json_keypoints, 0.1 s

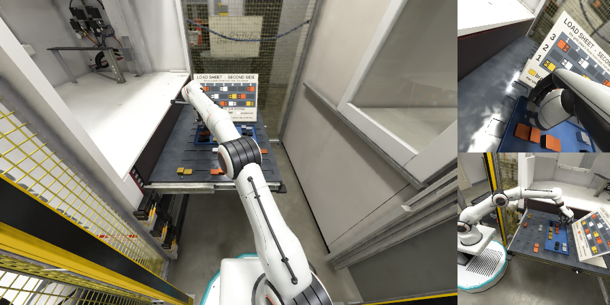R 846 320 61, 7 -1 -100, 99 -8 7, 23, tips 22 44 176, 33 89 178, 8 89 178, -14 57 85, -30 57 77. Base. Head 0 42. Camera 26 158 562, 74 0 -67, 0 -100 0
{"arm": {"points": [838.3, 320.8, 180.5, 824.9, 321.8, 59.3, 868.1, 318.3, 62.3], "thumb": [21.7, 44.3, 176.1], "index": [33.5, 89.2, 177.6], "middle": [8.4, 88.9, 177.8], "ring": [-13.6, 57.0, 85.4], "little": [-29.5, 56.7, 77.1]}, "base": [0.0, 0.0, 0.000], "head": [0.002, 0.732]}

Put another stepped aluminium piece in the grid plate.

{"arm": {"points": [820.5, 320.7, 203.0, 813.2, 319.9, 82.4, 841.9, 317.8, 84.1], "thumb": [24.3, 71.4, 167.1], "index": [31.7, 76.4, 173.7], "middle": [7.8, 75.3, 172.4], "ring": [-13.6, 57.8, 82.4], "little": [-29.4, 57.4, 74.9]}, "base": [-0.1, 0.0, 0.000]}
